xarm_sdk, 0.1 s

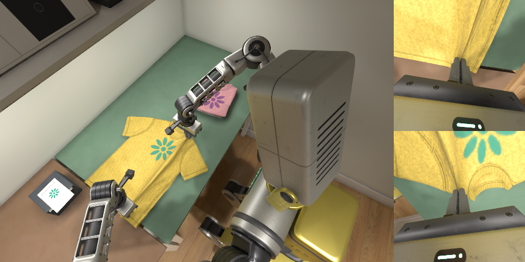R 428 -92 832, 0 0 -100, 100 -1 0, 2. L 432 271 831, 0 0 -100, -100 1 0, 2. Base. Camera 137 228 1595, 31 -41 -86, -81 -58 -2
right.set_servo_cartesian([428.1, -91.7, 831.6, 179.9, -0.2, 89.2])
right.set_gripper_position(17)
left.set_servo_cartesian([431.6, 271.2, 831.3, -179.9, -0.1, -90.6])
left.set_gripper_position(18)
base.move(0.0, 0.0, 0.0)

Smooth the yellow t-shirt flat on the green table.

right.set_servo_cartesian([430.4, -91.8, 839.6, 179.9, -0.1, 89.1])
right.set_gripper_position(0)
left.set_servo_cartesian([434.4, 272.0, 839.3, -179.8, 0.0, -90.5])
left.set_gripper_position(0)
base.move(-0.2, 0.0, 0.0)
